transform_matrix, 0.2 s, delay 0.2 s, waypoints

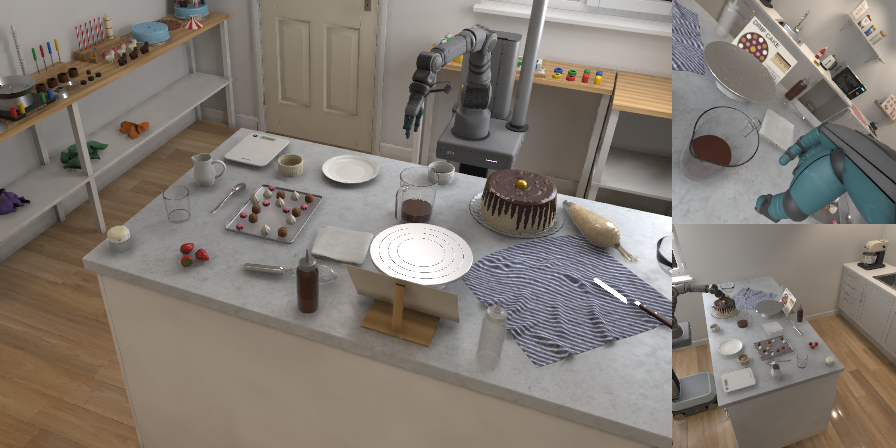R 573 -92 248, 0 0 -100, 98 -18 0, 26, tips 13 13 105, 13 65 106, 5 36 62. Base. Camera 2362 383 1162, -76 -31 -57, -38 92 1
matrix: 0.181 0.983 0.000 0.573 0.983 -0.181 -0.001 -0.092 -0.001 0.000 -1.000 0.248; gripper: 0.026; thumb: 0.013 0.013 0.105; index: 0.013 0.065 0.106; middle: 0.005 0.036 0.062
base: 0.000 0.000 0.000

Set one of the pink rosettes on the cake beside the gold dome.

matrix: 0.173 0.985 0.000 0.573 0.985 -0.173 -0.002 -0.094 -0.001 0.001 -1.000 0.247; middle: 0.005 0.037 0.062
base: 0.008 -0.052 0.000
